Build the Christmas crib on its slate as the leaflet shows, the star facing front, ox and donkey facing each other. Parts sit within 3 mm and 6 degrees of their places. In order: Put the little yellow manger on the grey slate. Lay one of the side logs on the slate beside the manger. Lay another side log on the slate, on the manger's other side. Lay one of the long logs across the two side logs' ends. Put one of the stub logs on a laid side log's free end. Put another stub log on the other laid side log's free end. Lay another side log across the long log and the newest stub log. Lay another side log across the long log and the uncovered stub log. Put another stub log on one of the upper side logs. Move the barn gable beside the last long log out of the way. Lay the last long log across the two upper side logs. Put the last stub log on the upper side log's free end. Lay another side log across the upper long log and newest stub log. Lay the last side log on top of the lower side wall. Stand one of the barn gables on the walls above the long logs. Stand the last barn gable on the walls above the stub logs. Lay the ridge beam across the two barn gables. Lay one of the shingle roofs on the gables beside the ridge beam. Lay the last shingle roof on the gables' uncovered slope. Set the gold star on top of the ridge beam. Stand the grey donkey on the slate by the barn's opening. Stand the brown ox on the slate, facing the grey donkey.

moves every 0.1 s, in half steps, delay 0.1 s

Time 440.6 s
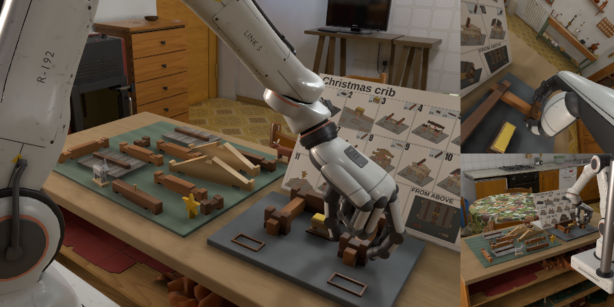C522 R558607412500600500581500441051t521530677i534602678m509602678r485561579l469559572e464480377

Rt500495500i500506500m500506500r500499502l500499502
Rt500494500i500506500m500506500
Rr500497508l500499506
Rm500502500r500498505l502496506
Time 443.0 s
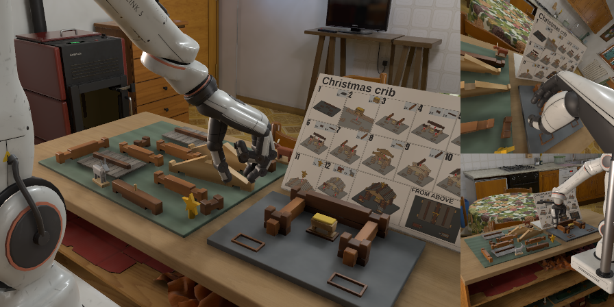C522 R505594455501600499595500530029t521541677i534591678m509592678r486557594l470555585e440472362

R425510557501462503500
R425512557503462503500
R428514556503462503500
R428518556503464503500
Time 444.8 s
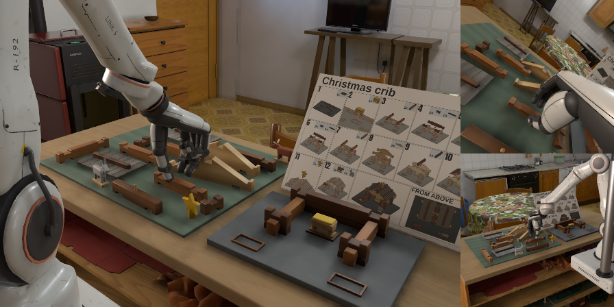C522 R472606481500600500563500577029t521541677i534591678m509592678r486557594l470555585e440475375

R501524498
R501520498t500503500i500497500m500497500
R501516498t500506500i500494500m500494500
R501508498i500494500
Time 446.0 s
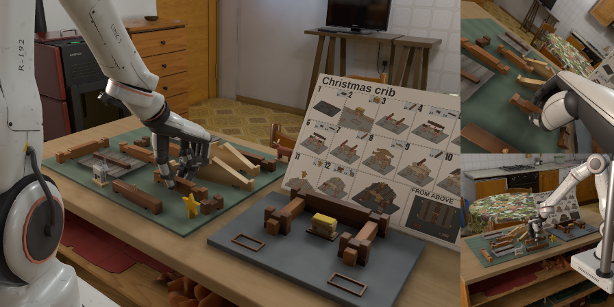C522 R472611481499600500564501577016t521548677i534584678m509585678r486557590l470556581e441476379

R535440478500516500500r500500496l501501497
R556440465500524500500r500501496l500501497
R571450456500530500500r500501496l500501497
R579460453498534499500
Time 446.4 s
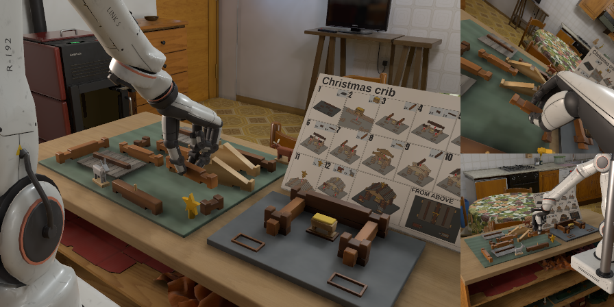C522 R481599476499600500574501568015t521548677i534584678m509584678r486558585l470558577e440473370

R580468451498536499500r499501496l500501497
R581474452498538499500
R581478452498536499500
R581482452498536499500r500502498l500501499
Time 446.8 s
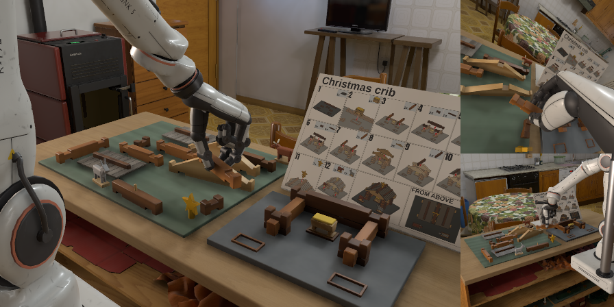C522 R498593466498600500589501545015t521548677i534584678m509584678r486558581l469559573e440473365

R580486451498536499500
R579490453497536497500
R581492452497536497500
R581492452499538497500
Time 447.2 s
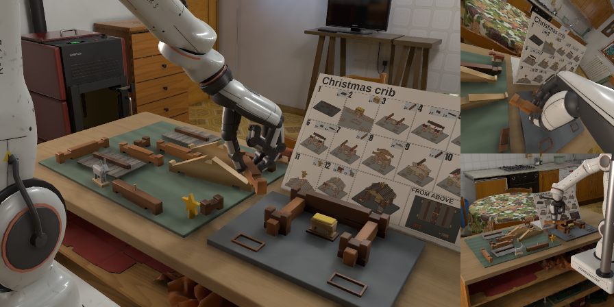C522 R515590456498600500598502520015t521548677i534584678m509584678r486560579l469560572e442473365

R581494452499538497500
R581498452496536498500
R581498452496536498500
R581500454499536497500
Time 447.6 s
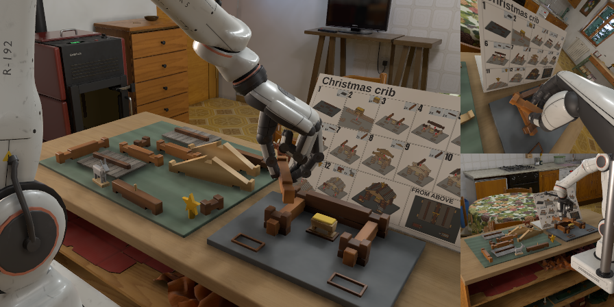C522 R532589445498600500600503493015t521548677i534584678m509584678r486560579l469560572e446474368

R579502453499536497500
R580504451499536497500
R582506450499536497500
R581512452499536497500
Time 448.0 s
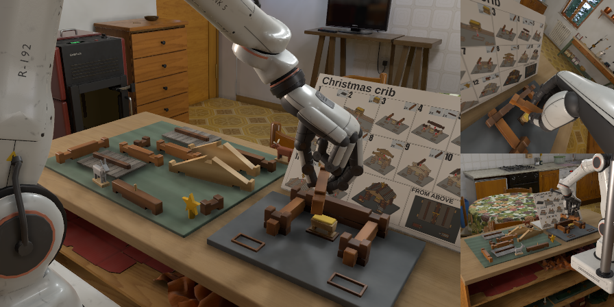C522 R549590435498600501594503467015t521548677i534584678m509584678r486560579l469560572e453476373

R579518453499536497500
R567526459496532498500
R555530467496526498500
R532526481499514497500
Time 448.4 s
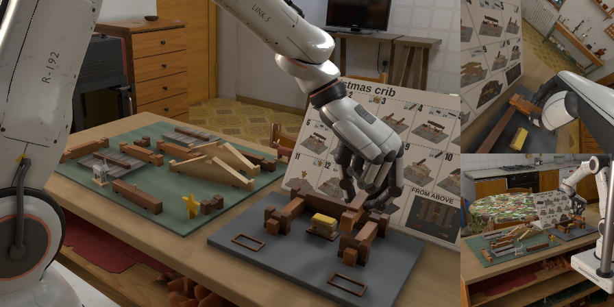C522 R564594426497600501583503445015t521548677i534584678m509584678r486560579l469560572e464480379

R512518492
R501508498
hold
R498500499
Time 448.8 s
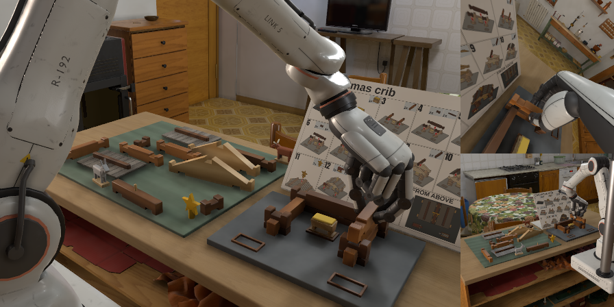C522 R567598425498600501581502441015t521548677i534584678m509584678r486560579l469560572e469483382

hold
hold
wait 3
R499498497502502501500
R499498497502504501500
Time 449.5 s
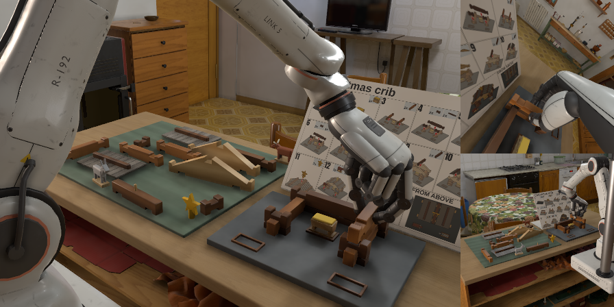C522 R567598425499600501581501442015t521548677i534584678m509584678r486560579l469560572e469483382

R498504499
R498510499
R498514499
R499512497
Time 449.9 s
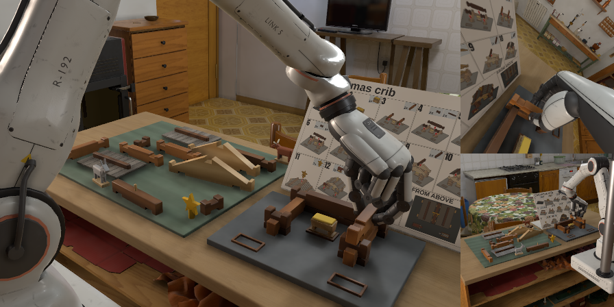C522 R567599425498600501580502440015t521548677i534584678m509584678r486560579l469560572e469483382

R498512499503502499500
R499512497t501508498i499495499m500496499r500501500
R499508497t500503500i500498500m500499500
Rt500499500i500501500m500501500r500499500
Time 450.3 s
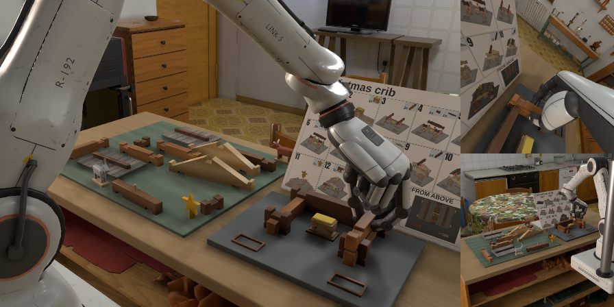C522 R567602425499600502579502439016t521547677i534584678m509585678r486560579l469560572e470484383

R498500499t500499500i500502500r500499500
Rt500499500i500502500m500502500
Rt500498500i500503500m500503500
Rt500495500i500506500m500506500r500500502l500499502
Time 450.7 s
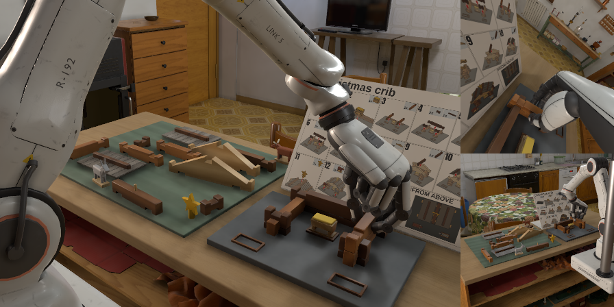C522 R567603425499600502579502439019t521545677i534586679m509586678r486560580l469560572e470484383

Rt500494499i500507499m500506499r500497504l500500504
Rm500505500r500498508l500498505
Rm500502500r500499506l501497508
R499496497r500500504l502497505
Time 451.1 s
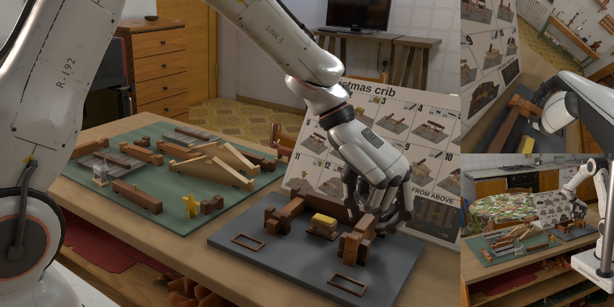C522 R567603425499600502579502439032t521540677i534593678m509593678r486557585l468559576e470484383

R499484497r500500503l501498504
R498472499t501502500i500498500m500498500r499500506l501499503
R489460506500496500500t501503500i500499500m500499500r499500504
R475456518500492500500t501506499i499498500m500497499r500501499l500501499
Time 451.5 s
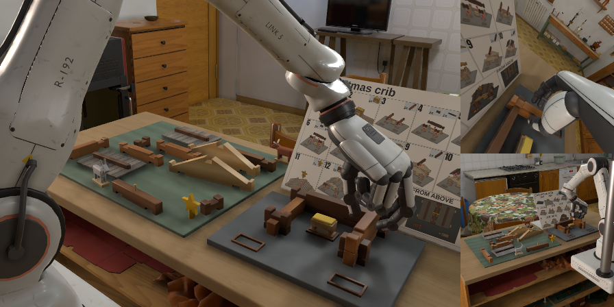C522 R567600425499600502580502439032t521539676i534593678m509593678r486557591l470555583e469483382

R451462538498484499500t500499500i500501500m500499500r500500501l500500501
R430474557498476499500t500502500i500499500m500498500r500500501l501500500
R418482565499472502500t500498501m500501501r500500502l501500501
R415486566499470502500t500502500m500499500r500501500
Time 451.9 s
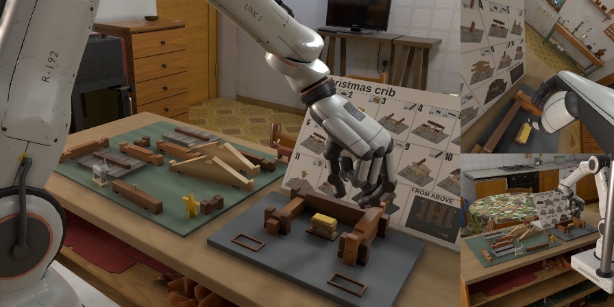C522 R558593433499600501586501449028t522542676i534592678m509591678r486557593l470555584e462480380

R414490568502470501500t500499500m500501500r500500501
R414494568502470501500t500499500
R415496566501470503500
R415496566501470503500
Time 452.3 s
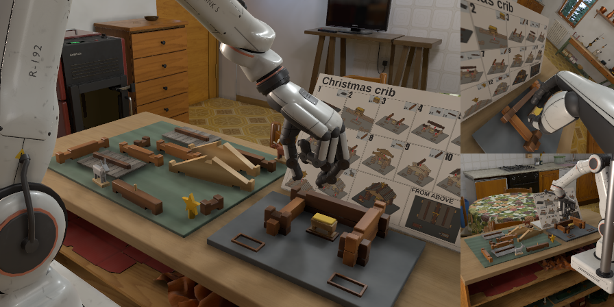C522 R540590448499600501595501469028t522542676i533591678m509591678r486557594l470556585e453477379

R414498568501470503500
R414498568501470503500
R414500568501470503500
R415502566501470503500
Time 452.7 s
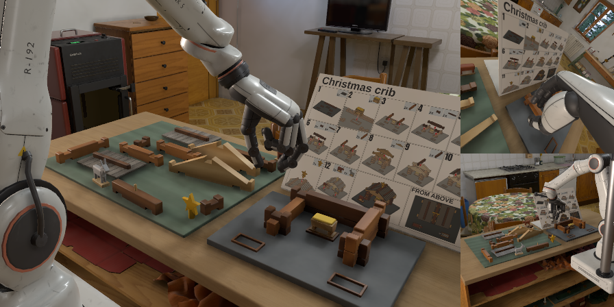C522 R522590463499600500600501491028t522542676i533591678m509592678r486557594l470556585e448476379

R414504568502470501500
R417504567502470501500
R416504569501470503500
R417504567501470503500
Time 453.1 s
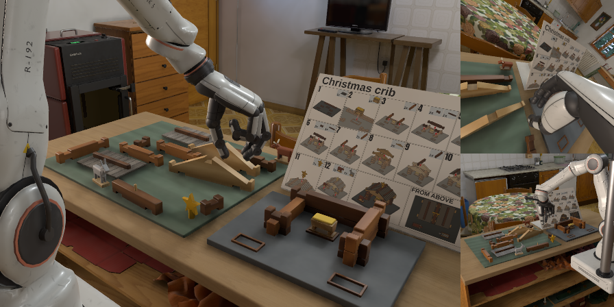C522 R506591476500600499599500511029t522542676i533591678m509592678r486557594l470556585e444477382

R414506568503470503500
R415506566504470502500
R417506567502470501500
R417510567501470503500
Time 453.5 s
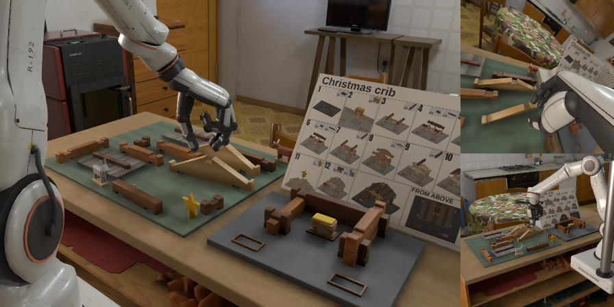C522 R486592493500600499594501535029t522542676i533591678m509592678r486557594l470556585e441478387

R417510567503470503500
R417512567504470502500
R418514565502470501500
R418516565502470501500
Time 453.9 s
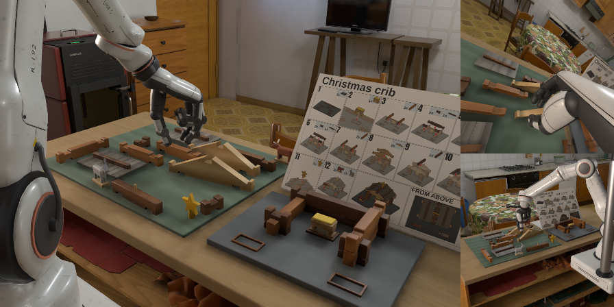C522 R468595508500600499584501555029t522542676i533591678m509592678r486557594l470556585e438482394

R420520566504470502500
R422524565504472502500
R430530557504476502500
R444532545504480502500
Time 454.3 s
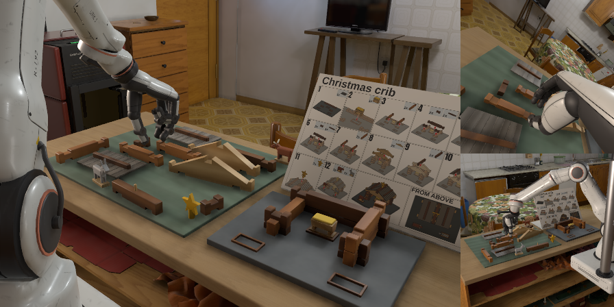C522 R450600522501600498570501572029t522542676i533591678m509592678r486557594l470556585e434487404

R467528525503488503500
R486520512503494503500
R497510501
R501502498502500501500
